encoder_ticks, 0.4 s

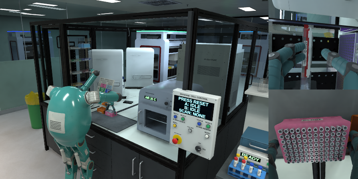R joints 76 35 -68 69 78 -83 -22, 546 -126 45, 1 1 -100, 33 94 1, 126, tips 0 -76 145, 12 75 147, -12 75 146. L joints 81 -1 1 69 -63 -90 45, 665 220 480, 63 77 -13, -4 -13 -99, 30, tips 0 25 146, 12 -23 147, -12 -23 146. Torso joints 486. Base. Camera -1442 -1201 938, 90 35 -26, 37 -93 1
2918,2450,1271,2837,2933,1103,1793,126,0,-76,145,12,75,147,-12,75,146,2972,2041,2056,2832,1329,1022,2561,30,0,25,146,12,-23,147,-12,-23,146,486,0,0,2048

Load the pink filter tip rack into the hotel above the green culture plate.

2918,2450,1271,2836,2933,1103,1793,126,0,-76,145,12,75,147,-12,74,146,2998,2029,2053,2826,1322,999,2551,30,0,24,145,12,-22,146,-12,-23,146,486,0,0,2048
